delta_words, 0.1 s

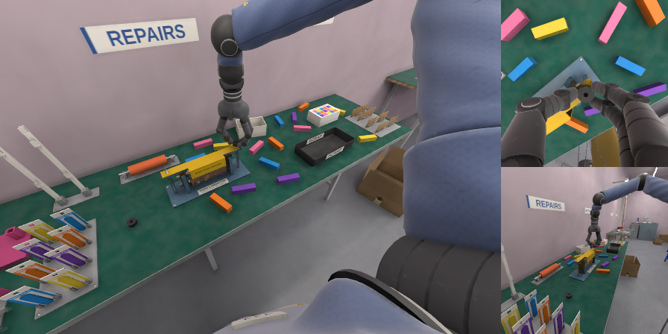R -60 456 600, 0 100 0, 98 0 -18, 20, tips 0 -22 176, 15 21 177, -15 20 177. Base. Camera 1372, 0 71 71, 100 0 0

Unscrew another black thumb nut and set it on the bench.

R up 1 near 1 ccw 26 close 15t500519493i500485495m500488496 B500500500
